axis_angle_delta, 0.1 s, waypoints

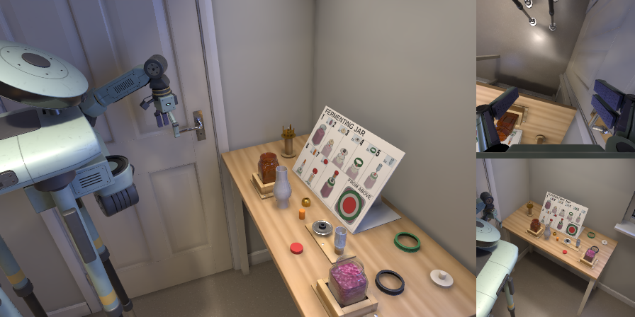R 497 163 257, 0 0 -100, 0 100 0, 120. Base. Camera 144 -921 772, 43 74 -51, 83 -55 -9

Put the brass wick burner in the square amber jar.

position: 0.0 0.0 0.0; rotation: 0.34 0.94 0.03 0.1
base: 2.5 -1.9 0.8
